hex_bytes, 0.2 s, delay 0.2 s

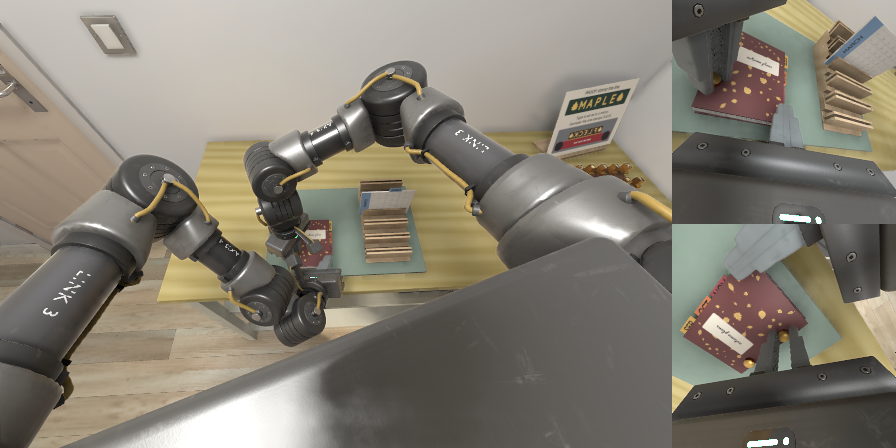R -108 610 304, 0 100 0, -45 0 -89, 15. L -21 611 280, 22 53 82, 95 -29 -7, 0. Base. Head -20 57. Camera 1453, 0 84 54, 100 0 0

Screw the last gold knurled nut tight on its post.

8018058007E880433CBE3800800800800800800FFF800800800800800
